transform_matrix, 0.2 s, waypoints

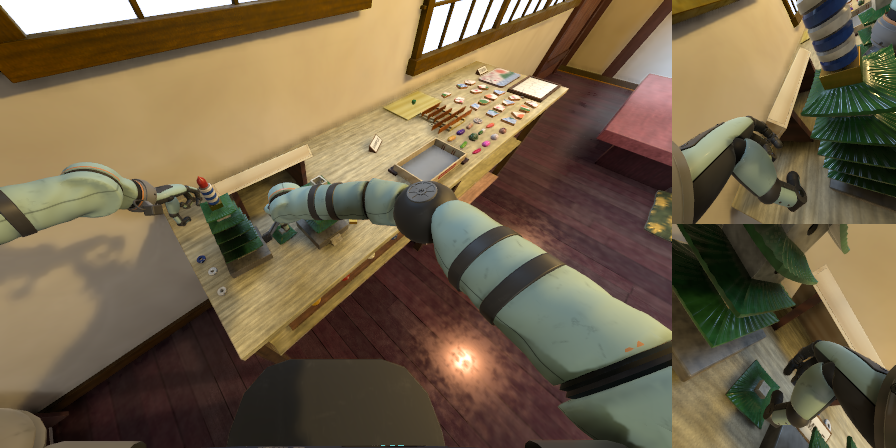R 544 168 53, 8 -9 -99, 72 69 0, 15, tips 14 20 90, 14 58 92, 5 37 63. L 502 358 155, -2 -16 -99, -99 14 0, 24, tips 13 -14 90, 13 -64 91, 5 -37 62. Base. Head 0 46. Camera 141 3 595, 60 0 -80, 0 -100 0
right matrix: -0.689 0.720 0.080 0.544 0.715 0.694 -0.087 0.168 -0.119 -0.003 -0.993 0.053; gripper: 0.015; thumb: 0.014 0.020 0.090; index: 0.014 0.058 0.092; middle: 0.005 0.037 0.063
left matrix: -0.134 -0.991 -0.023 0.502 -0.978 0.136 -0.158 0.358 0.159 0.002 -0.987 0.155; gripper: 0.024; thumb: 0.013 -0.014 0.090; index: 0.013 -0.064 0.091; middle: 0.005 -0.037 0.062
base: 0.000 0.000 0.000
head: -0.001 0.798

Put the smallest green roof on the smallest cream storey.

right matrix: -0.689 0.720 0.080 0.544 0.715 0.693 -0.088 0.168 -0.119 -0.003 -0.993 0.053; thumb: 0.014 0.019 0.090; index: 0.014 0.058 0.091; middle: 0.005 0.037 0.062
left matrix: 0.030 -1.000 0.003 0.489 -0.983 -0.030 -0.182 0.368 0.182 0.002 -0.983 0.135; thumb: 0.014 -0.014 0.090
